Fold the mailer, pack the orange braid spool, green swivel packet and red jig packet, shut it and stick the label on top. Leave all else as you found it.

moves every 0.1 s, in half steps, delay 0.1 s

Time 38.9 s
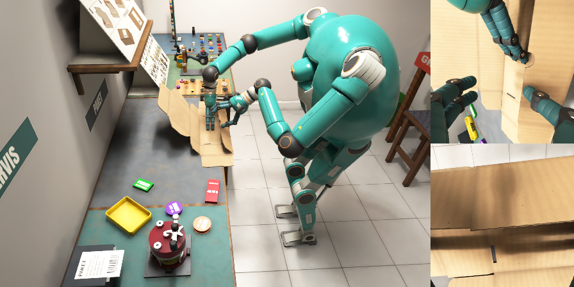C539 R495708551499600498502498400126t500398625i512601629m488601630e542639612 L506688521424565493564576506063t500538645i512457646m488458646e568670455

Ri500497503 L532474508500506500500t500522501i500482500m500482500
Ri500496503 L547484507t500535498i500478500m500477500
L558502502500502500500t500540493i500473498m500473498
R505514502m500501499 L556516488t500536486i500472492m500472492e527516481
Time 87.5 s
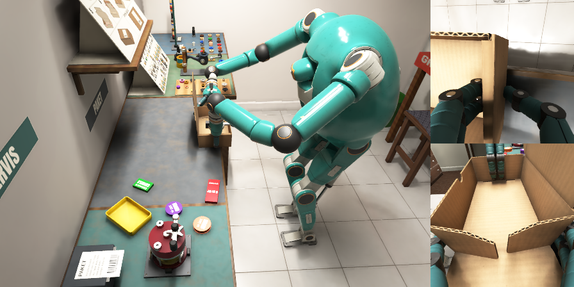C539 R498700551503547412400500497126t500418641i512583642m488579644e565658631 L502703500499598521505521402004t500508643i512487645m488488646e557647435

R500486548500498500500t500494495i500507495m500508494e503482527 L502506499m500509496
R498484560t500495497i500505497 Lt500497500i500508497
R497484556500498500500t500497498i500502499
R498490534
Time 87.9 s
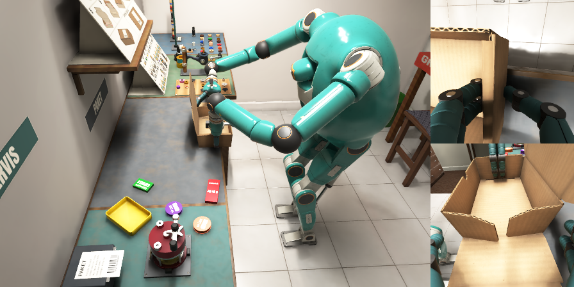C539 R498698559504547412400500496126t500412637i512588638m488586639e566655636 L502703500499598521505521402004t500509643i512487646m488487646e557647435

R499496512
Lt500497499
hold
R503498503t500505503i500495503m500497502 Lt500498500m500509496
R524490514t500512508i500487508m500489507
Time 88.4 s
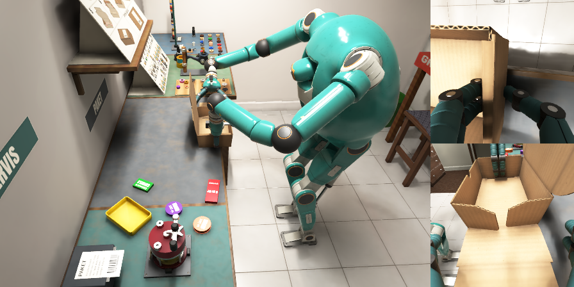C539 R498696564504547412400501495126t500411637i512588638m488588637e566654637 L502703500499598521505521402004t500509643i512487646m488487646e557647435

R542476525t500512508i500487508m500489507
R532454517t500511506i500488506m500490507
R511436495t500511503i500488503m500490504
R497434475i500489501m500489502
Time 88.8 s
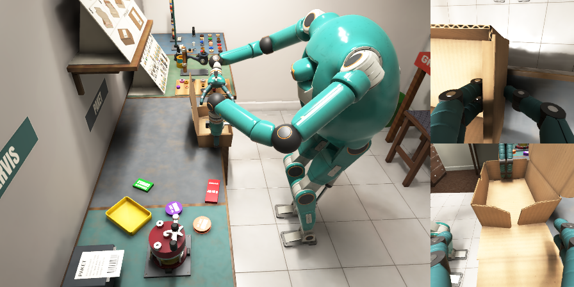C539 R504691567504547412400500496126t500423644i512576645m488578644e572652644 L502703500499598521505521402004t500509643i512487646m488488646e557647435

R495444459i500487500m500489501
R495462439499500498500t500502500i500489500m500487501
R494480419498500496500t500504500i500488500m500488500e468498473
R496488403t500509500i500488500m500488500
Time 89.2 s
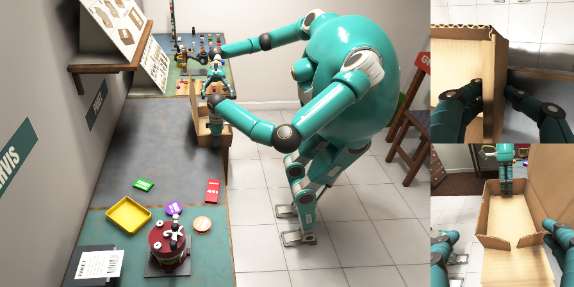C539 R504679557505547412400502495113t500431646i512559647m488563647e567649643 L502703500499598521505521402004t500509643i512487646m488487646e557647435

R496492394499500498500t500510500i500488500m500489500
R495496397t500509499i500495500m500489500
R496500403499500498500t500508499i500495500m500495500
R498504407t500508500m500495500
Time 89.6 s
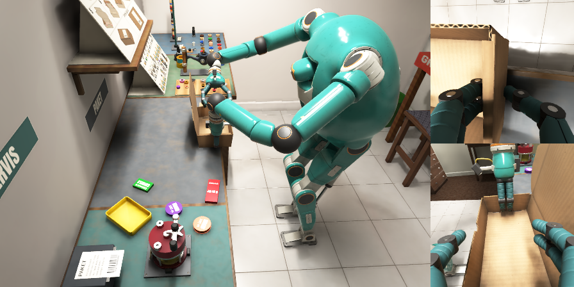C539 R503677537506547412400503495091t500441646i512548647m488551647e560651634 L502703500499598521505521402004t500509643i512487646m488487646e557647435

R500508406t500509500
R499510409t500500501i500498500m500497500e472504442
R499510415t500503500i500494500m500493500
R501510423t500503500i500499500m500499500
